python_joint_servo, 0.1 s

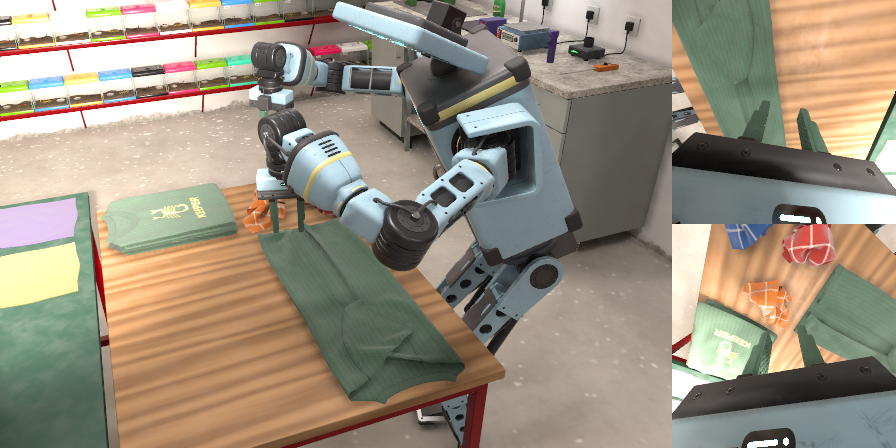R joints 108 34 -60 95 84 -115 -2, 526 -194 1047, 1 0 -100, -87 50 -1, 36. L joints 105 53 -57 104 89 -115 -41, 486 312 1045, 0 0 -100, 100 0 0, 40. Torso joints 416. Base. Camera 451 1425 1693, -5 -86 -50, -100 7 -2
right.servo_j([1.878, 0.586, -1.045, 1.650, 1.471, -2.016, -0.038])
right.gripper.move(0.036)
left.servo_j([1.834, 0.924, -1.003, 1.814, 1.559, -2.007, -0.718])
left.gripper.move(0.040)
torso.move(0.416)
base.move(0.000, 0.000, 0.000)

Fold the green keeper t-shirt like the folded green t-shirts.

right.servo_j([1.887, 0.597, -1.071, 1.675, 1.490, -1.995, 0.002])
left.servo_j([1.854, 0.919, -1.036, 1.822, 1.570, -1.988, -0.715])
